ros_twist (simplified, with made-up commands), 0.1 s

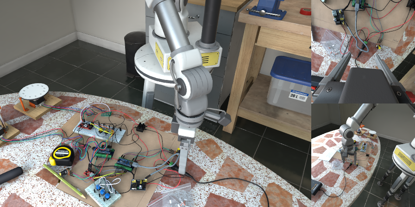R 122 529 60, 0 -1 -100, -46 -89 1, 75. Camera 313 984 625, -18 -77 -62, -97 22 1

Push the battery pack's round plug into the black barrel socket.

twist: {linear: {x: 0.011, y: -0.009, z: -0.001}, angular: {x: -0.03, y: 0.01, z: 0.76}}
gripper: {position: 0.075}
